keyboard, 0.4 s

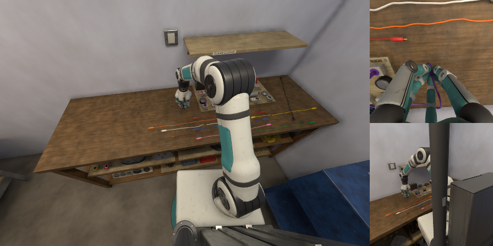R -10 641 608, -2 100 2, -68 -3 74, 5, tips 0 -14 144, 11 0 151, 4 8 145, -5 6 143, -10 -3 148. Base. Camera 723, 0 81 58, 100 0 0

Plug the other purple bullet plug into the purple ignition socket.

> d7 r9 s12 x5 thumb 0 -1 1 index 2 -1 2 middle 1 2 3 ring -2 2 3 little -2 0 2
